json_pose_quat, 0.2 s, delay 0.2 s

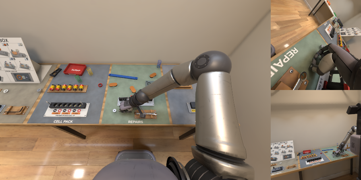R 375 58 0, 0 0 -100, 0 100 0, 1, tips 14 27 90, 16 46 92, 5 37 55, -8 36 48. Base. Head 0 56. Camera 122 -1 621, 56 0 -83, 0 -100 0
{"arm": {"position": [0.375, 0.058, 0.000], "rotation": [0.000, -0.001, -1.000, -0.001], "gripper": 0.001, "thumb": [0.014, 0.027, 0.090], "index": [0.016, 0.046, 0.092], "middle": [0.005, 0.037, 0.055], "ring": [-0.008, 0.036, 0.048]}, "base": [0.000, 0.000, 0.000], "head": [0.001, 0.976]}

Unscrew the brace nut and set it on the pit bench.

{"arm": {"position": [0.375, 0.058, -0.001], "rotation": [0.001, -0.001, -1.000, -0.001], "gripper": 0.004, "thumb": [0.014, 0.025, 0.090], "index": [0.016, 0.048, 0.092]}, "head": [0.000, 0.974]}
